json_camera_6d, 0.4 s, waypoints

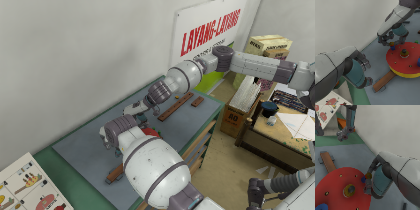R -123 115 1010, -8 78 62, -99 -13 4, 7, tips 21 38 132, 27 75 134, 8 56 78. L -181 184 831, -6 78 62, 64 50 -58, 34, tips 21 -31 153, 34 -85 154, 9 -86 154. Base. Camera 1677, 7 -78 -63
{"right": {"position": [-0.123, 0.115, 1.010], "rotation": [-0.113, 0.612, -0.783, -0.991, -0.131, 0.040], "gripper": 0.007, "thumb": [0.021, 0.038, 0.132], "index": [0.027, 0.075, 0.134], "middle": [0.008, 0.056, 0.078]}, "left": {"position": [-0.181, 0.184, 0.831], "rotation": [0.765, -0.365, 0.531, 0.642, 0.505, -0.577], "gripper": 0.034, "thumb": [0.021, -0.031, 0.153], "index": [0.034, -0.085, 0.154], "middle": [0.009, -0.086, 0.154]}, "base": [0.000, 0.000, 0.000]}

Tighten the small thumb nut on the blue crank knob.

{"right": {"position": [-0.124, 0.116, 1.009], "rotation": [-0.120, 0.613, -0.781, -0.990, -0.132, 0.048], "gripper": 0.007, "thumb": [0.021, 0.037, 0.133], "index": [0.027, 0.075, 0.135], "middle": [0.009, 0.056, 0.078]}, "left": {"position": [-0.181, 0.184, 0.831], "rotation": [0.765, -0.365, 0.531, 0.642, 0.505, -0.577], "gripper": 0.034, "thumb": [0.021, -0.031, 0.153], "index": [0.034, -0.085, 0.154], "middle": [0.009, -0.086, 0.154]}, "base": [0.000, 0.000, 0.000]}
